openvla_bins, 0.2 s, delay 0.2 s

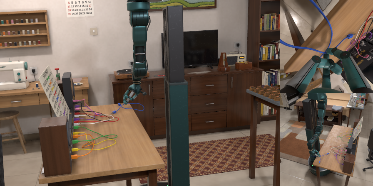R -97 71 2296, -52 85 -11, -71 -50 -49, 16, tips 0 30 107, 8 5 153, -9 5 153. Base. Camera 628, -5 -97 -23

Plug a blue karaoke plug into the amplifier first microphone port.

128 134 133 127 128 127 2 128 128 128 128 128 128 128 128 128 128 128 128
